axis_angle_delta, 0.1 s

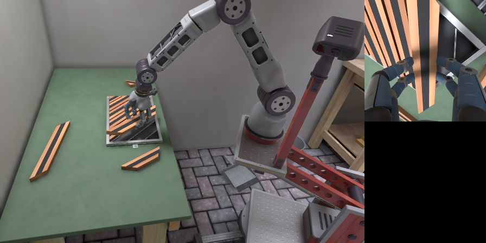R 842 172 77, 18 -6 -98, -91 36 -19, 39, tips 19 -28 146, 18 27 146, -18 27 146, -18 -28 146. Base. Camera 456 1019 767, 17 -79 -59, -95 -29 11

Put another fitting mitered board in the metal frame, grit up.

position: 0.0 -1.7 -1.8; rotation: -0.08 0.01 1.00 5.5; gripper: 2.4; thumb: 0.0 2.2 -0.8; index: 0.0 -3.1 -1.2; middle: 0.0 -3.1 -1.2; ring: 0.0 3.2 -1.3
base: 0.0 0.0 0.0
